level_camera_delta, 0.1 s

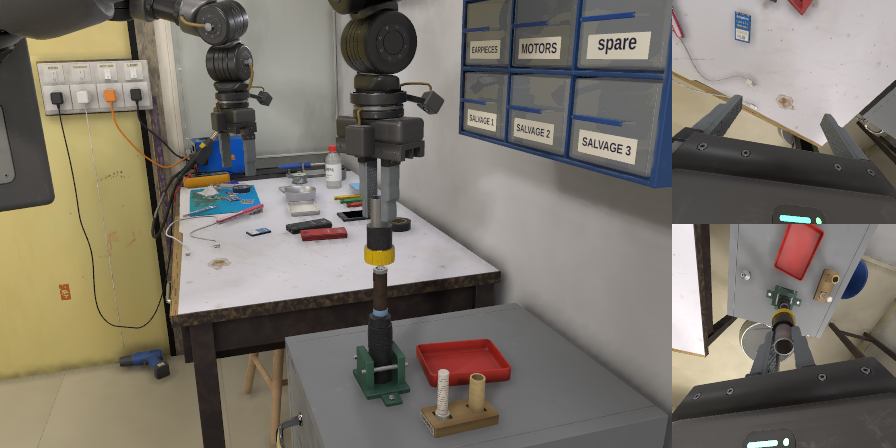R 51 199 712, 0 100 0, 69 0 -73, 22. L -213 222 1170, 0 100 0, 55 0 -83, 110. Base. Camera 460, -1 29 96, 100 3 0

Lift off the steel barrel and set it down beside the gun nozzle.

R496480504500500500492 L500500500
